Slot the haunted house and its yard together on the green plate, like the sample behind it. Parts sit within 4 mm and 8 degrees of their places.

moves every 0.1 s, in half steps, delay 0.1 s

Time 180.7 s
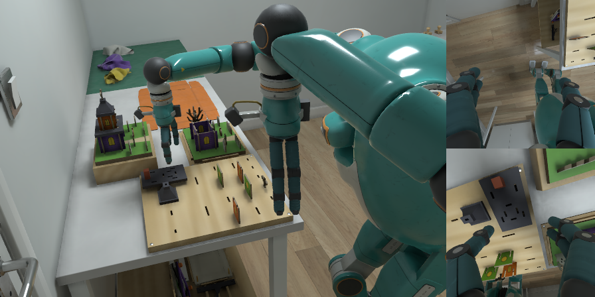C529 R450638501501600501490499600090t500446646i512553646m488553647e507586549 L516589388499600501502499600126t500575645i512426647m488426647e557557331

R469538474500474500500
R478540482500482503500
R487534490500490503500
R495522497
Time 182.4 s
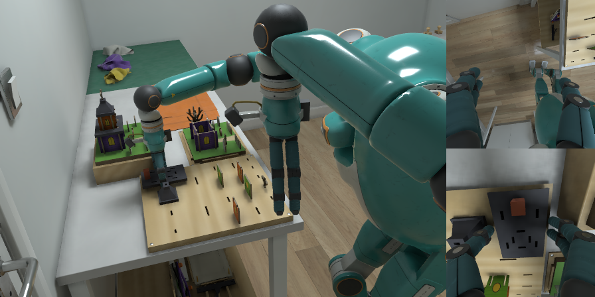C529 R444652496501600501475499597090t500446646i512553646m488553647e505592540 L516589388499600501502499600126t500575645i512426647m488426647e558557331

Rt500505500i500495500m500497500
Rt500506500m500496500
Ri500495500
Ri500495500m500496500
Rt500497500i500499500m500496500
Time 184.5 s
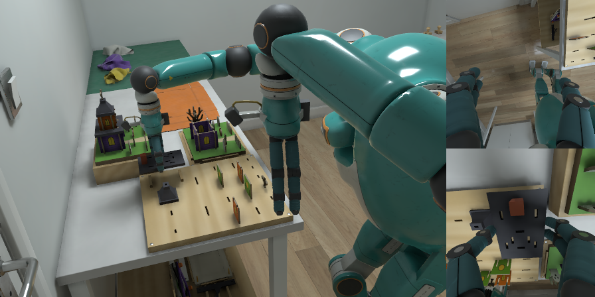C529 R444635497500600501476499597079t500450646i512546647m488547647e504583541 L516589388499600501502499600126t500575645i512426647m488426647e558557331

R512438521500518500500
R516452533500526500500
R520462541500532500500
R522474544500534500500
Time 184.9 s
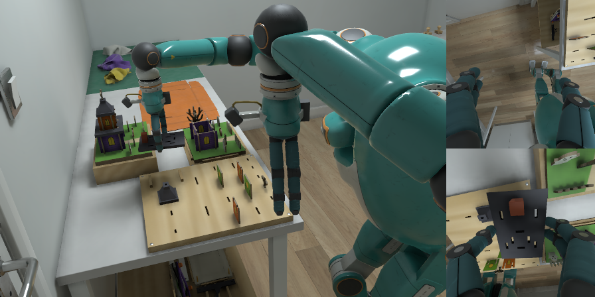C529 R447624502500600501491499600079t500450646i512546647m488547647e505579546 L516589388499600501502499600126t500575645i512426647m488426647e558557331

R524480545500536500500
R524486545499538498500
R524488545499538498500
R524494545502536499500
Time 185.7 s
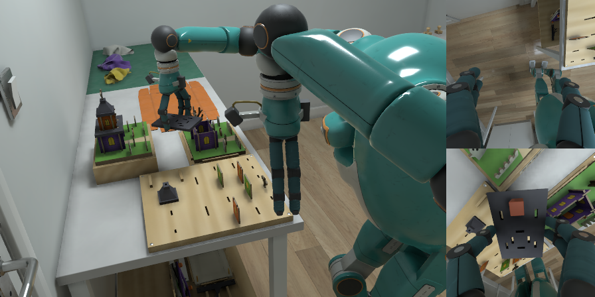C529 R457620523500600501547500588079t500450646i512546647m488547647e516577568 L516589388499600501502499600126t500575645i512426647m488426647e558557331

R524506545500536497500
R524506545500538500500
R524508545500538500500
R524510545500536500500
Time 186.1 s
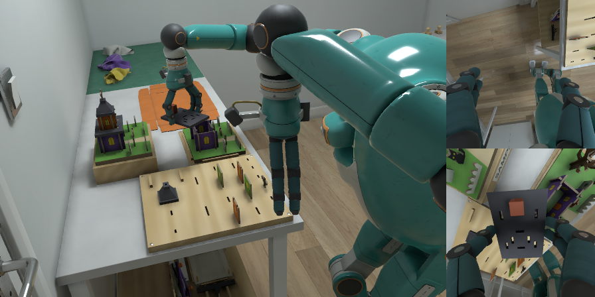C529 R462621531500600501567499574079t500450646i512546647m488547647e520578574 L516589388499600501502499600126t500575645i512426647m488426647e558557331

R524514545500536500500
R524516545500536500500
R524518545500536500500
R521520542500534500500
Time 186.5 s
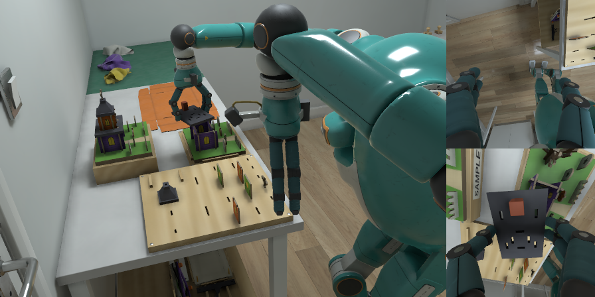C529 R468625542500600500586500550079t500450646i512546647m488547647e530578584 L516589388499600501502499600126t500575645i512426647m488426647e558557331

R520522541502532499500
R516522533502528499500
R515524529500522500500
R512526524500518500500
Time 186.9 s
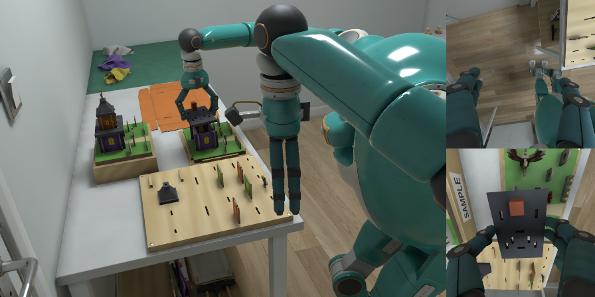C529 R471630550500600501595500531079t500450646i512546647m488547647e536578588 L516589388499600501502499600126t500575645i512426647m488426647e558557331

R508526517500514500500
R505522509500508500500
R503514503
R501506502
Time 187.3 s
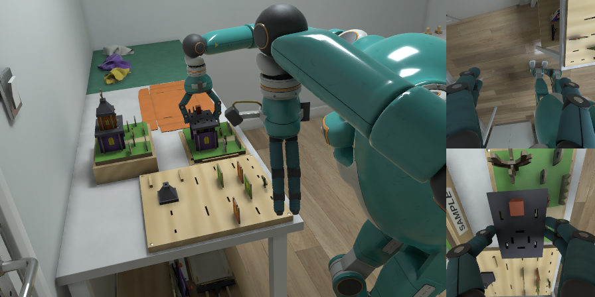C529 R473635552500600501597500525079t500450646i512546647m488547647e538579590 L516589388499600501502499600126t500575645i512426647m488426647e558557331

R500502500
hold
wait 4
R500502500
R500504500
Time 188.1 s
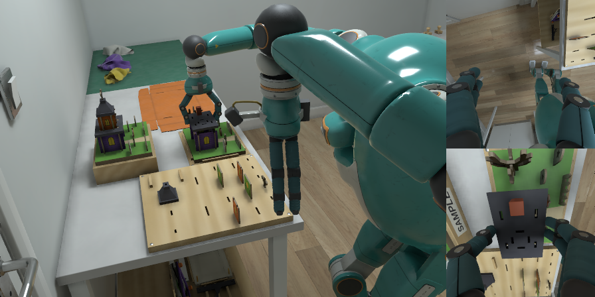C529 R473635552500600501597500525079t500450646i512546647m488547647e538580590 L516589388499600501502499600126t500575645i512426647m488426647e558557331

R500506500498500501500
R500508500
R500506500
R500504500499502498500
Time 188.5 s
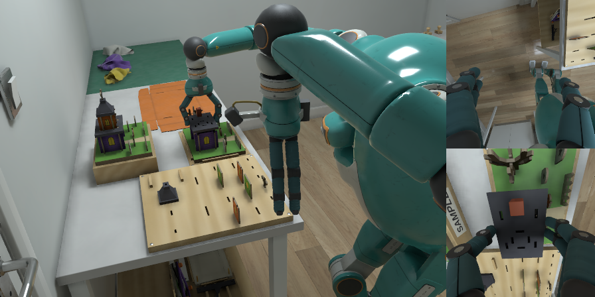C529 R473637552500600500597500525079t500450646i512546647m488547647e538580590 L516589388499600501502499600126t500575645i512426647m488426647e558557331

R500504500
R501506502500500500500
R501506502
R500506500
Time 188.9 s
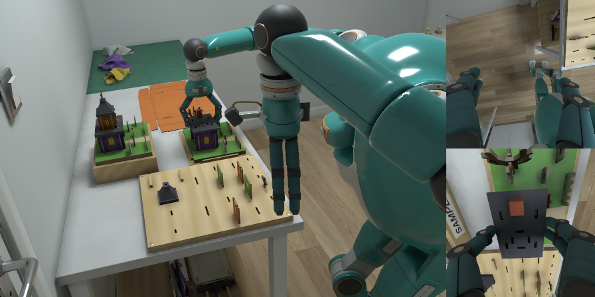C529 R473638552500600500597500524079t500450646i512546647m488547647e538581590 L516589388499600501502499600126t500575645i512426647m488426647e558557331

R500506500
R500506500
hold
hold
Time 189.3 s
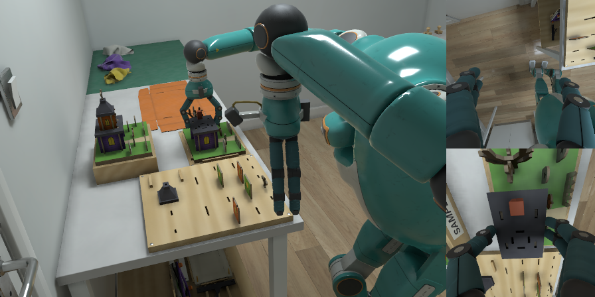C529 R473639552500600500597500524079t500450646i512546647m488547647e538581590 L516589388499600501502499600126t500575645i512426647m488426647e558557331

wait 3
R500502500
R500506500t500507500i500494500m500495500
Rt500502500i500498500m500498500
R500502500t500499500i500501500m500501500
Rt500498500i500502500m500502500
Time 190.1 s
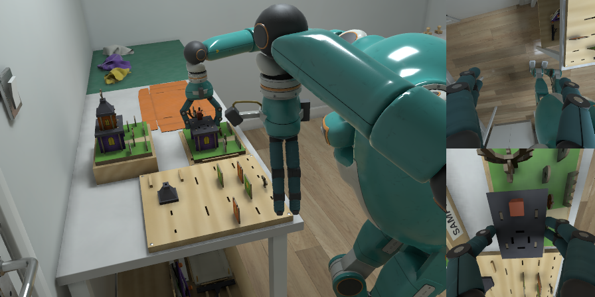C529 R473640552500600500597500524082t500449646i512548646m488548647e538582590 L516589388499600501502499600126t500575645i512426647m488426647e558557331

Rt500497500i500503500m500504500
Rt500496500i500504500m500504500
Ri500505500m500504500
Rt500498500m500503500
hold
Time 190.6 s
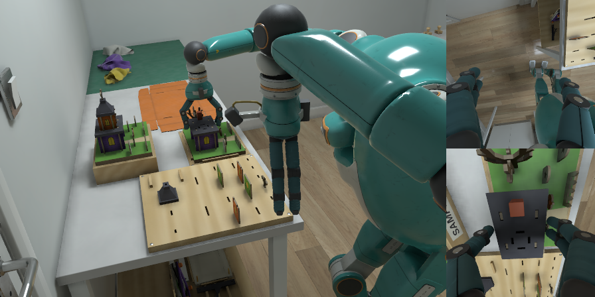C529 R473640552500600500597500524089t500445646i512552647m488552647e538582590 L516589388499600501502499600126t500575645i512426647m488426647e558557331

hold
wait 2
R500488500
R502474499t500507500i500496500m500497500
R506466488t500515500i500488500m500489500
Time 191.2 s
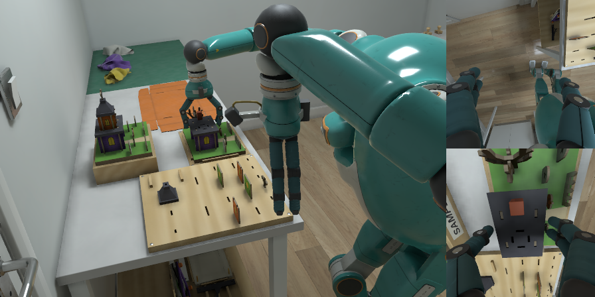C529 R473638552500600499597500524091t500445646i512553647m488553647e538581590 L516589388499600501502499600126t500575645i512426647m488426647e558557331

R513466474t500513500i500488500
R524470447i500488500m500489500
R537474422i500488500m500489500
R544482405t500502500i500488500m500488500
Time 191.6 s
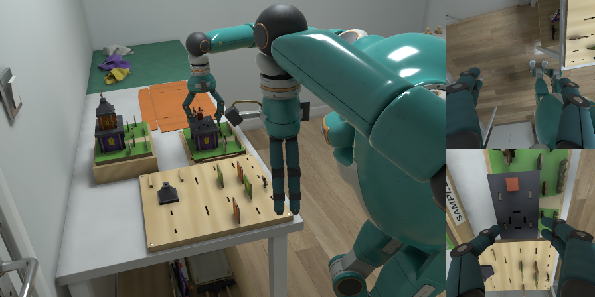C529 R477631544500600500597500524065t500458646i512540647m488541647e537579590 L516589388499600501502499600126t500575645i512426647m488426647e558557331

R546490401t500505500i500488500m500488500
R548498400t500511500i500488500m500487500
R546500401t500512500i500488500m500487500
R548506400t500512500i500488500m500487500
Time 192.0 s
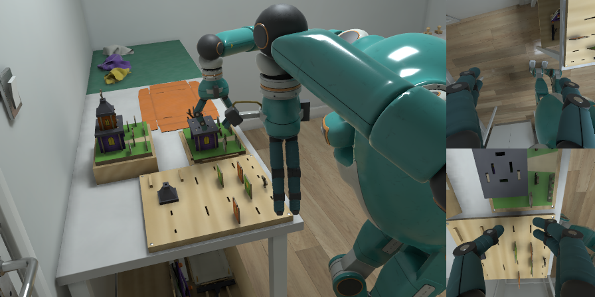C529 R488629520499600500597501524040t500467646i512524647m488525647e529581583 L516589388499600501502499600126t500575645i512426647m488426647e557557331

R548512400t500513500i500495500m500494500
R544520405t500513500i500495500m500494500e452516446
R541524413t500503499i500497499m500496499
R535530431t500504498i500493499m500492498
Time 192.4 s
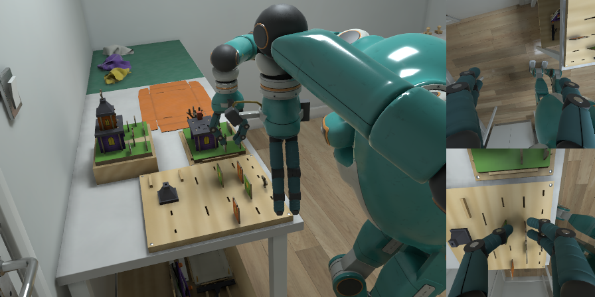C529 R498633500499600500597501524019t500481646i512517647m488517647e519585572 L516589388499600501502499600126t500575645i512426647m488426647e557558331

R524534450500500500500t500502499i500499500m500498499
R513532472t500507499i500498499m500497499
R506522488t500508498i500497499m500497499
R500510497t500501501i500500501m500502501
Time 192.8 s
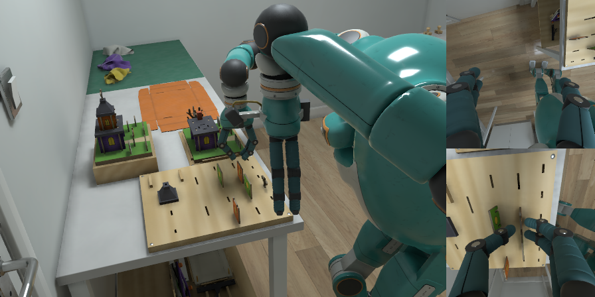C529 R501639493499600500597501524012t500484644i512514646m488513646e515589567 L516589388499600501502499600126t500575645i512426647m488426647e557557331

R500504500t500499500i500500501m500501500
Rt500497502i500502501m500503501
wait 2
R502508499
R500516497500498500500
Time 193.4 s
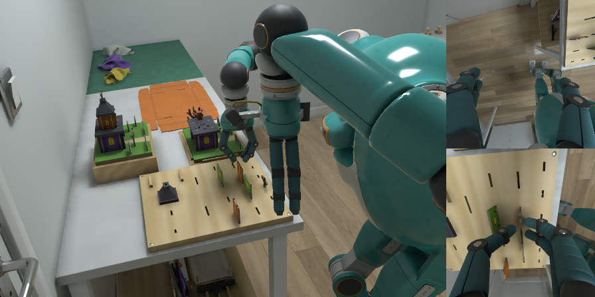C529 R501640493499600500597501524013t500484646i512514647m488514646e515590566 L516589388499600501502499600126t500575645i512426647m488426647e557557331

R500524497
R499526498
R500522500
R498514501
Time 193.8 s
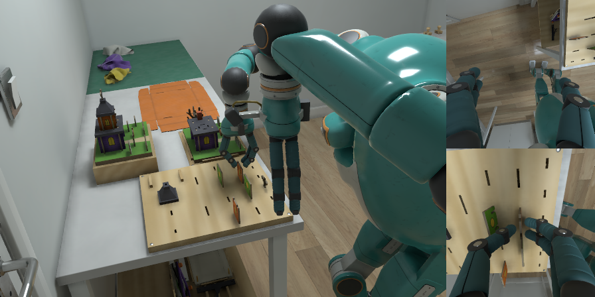C529 R501645492499600500597501525013t500484646i512515647m488514646e516593566 L516589388499600501502499600126t500575645i512426647m488426647e557557331

hold
R500502500
Rt500505500i500496500m500496500
Rt500506500i500495500
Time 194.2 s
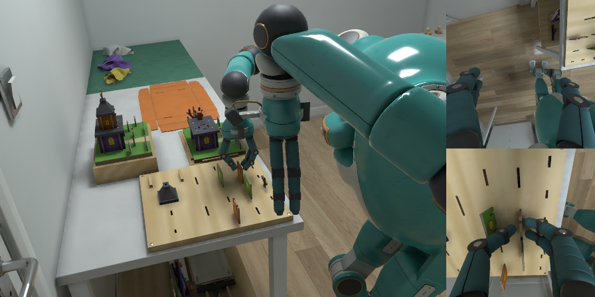C529 R501646492499600500597501525013t500484646i512515647m488514646e516593566 L516589388499600501502499600126t500575645i512426647m488426647e557557331

Rt500506500i500495500m500495500
Rt500506500i500495500m500495500
Rt500506500i500495500m500495500
Rt500501500i500497500m500498500
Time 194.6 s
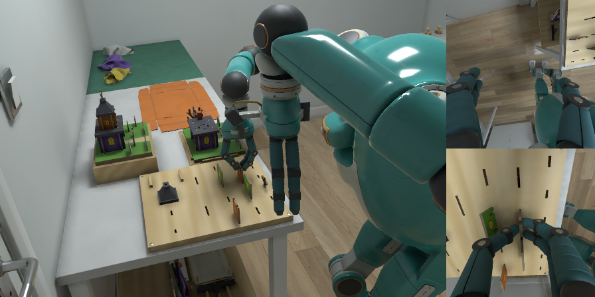C529 R501646492499600500597501525002t500490646i512510647m488510647e516593566 L516589388499600501502499600126t500575645i512426647m488426647e557557331

Rt500504498i500497499m500498499
Rt500507496i500495497m500495497
Rt500510495i500493496m500494497
hold
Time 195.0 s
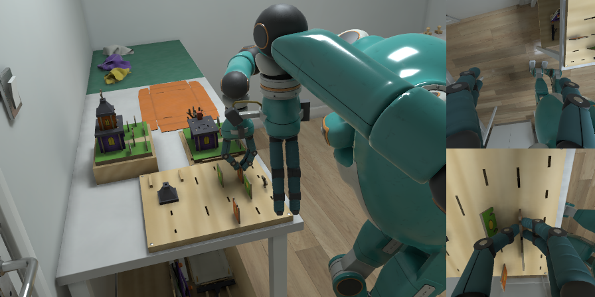C529 R501646492499600500597501525000t500491646i512509647m488509647e516593566 L516589388499600501502499600126t500575645i512426647m488426647e557557331

Ri500493497m500493497
hold
hold
R500492500
R500480500
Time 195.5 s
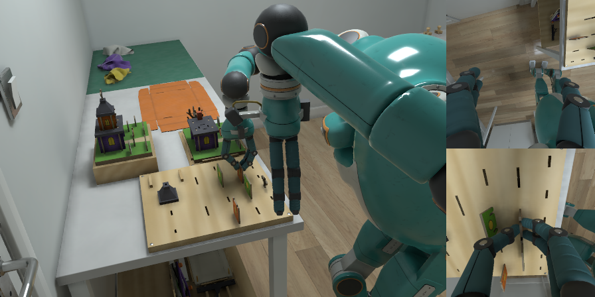C529 R501646492499600500597501525000t500492645i512508646m488509646e516593566 L516589388499600501502499600126t500575645i512426647m488426647e557557331

R498466504500498500500
R495458509500492500500
R491458520500484500500
R487462531500476497500
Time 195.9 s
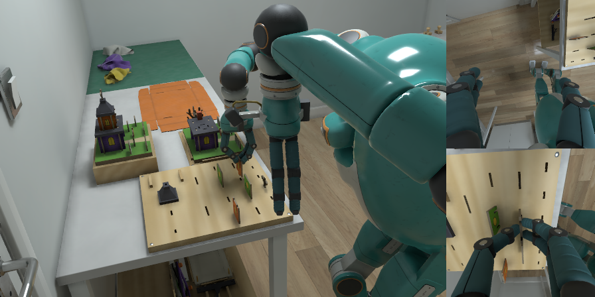C529 R501638494499600500596501529000t500492645i512508646m488509646e516588568 L516589388499600501502499600126t500575645i512426647m488426647e557557331

R480466542500468497500
R476470547500464500500
R476474550502462499500
R476476550502462499500
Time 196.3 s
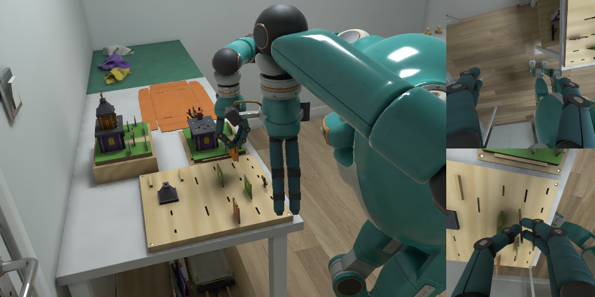C529 R497632501500600500588500548000t500492645i512508646m488509646e519584573 L516589388499600501502499600126t500575645i512426647m488426647e557557331

R476478550502462499500
R476482550502462499500
R476482550502460499500
R476484550500460500500
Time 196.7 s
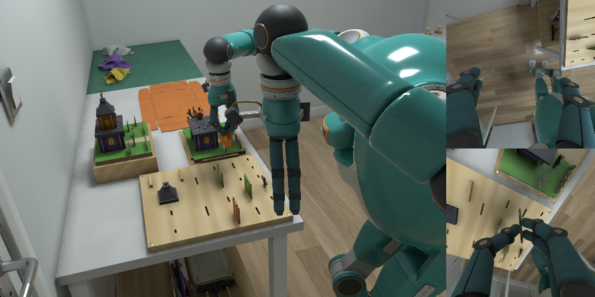C529 R491627513502600501568498573000t500492645i512508646m488509646e525581579 L516589388499600501502499600126t500575645i512426647m488426647e557557331

R475486551501462502500
R475486551503462500500
R476488550502460499500
R475490548502460499500
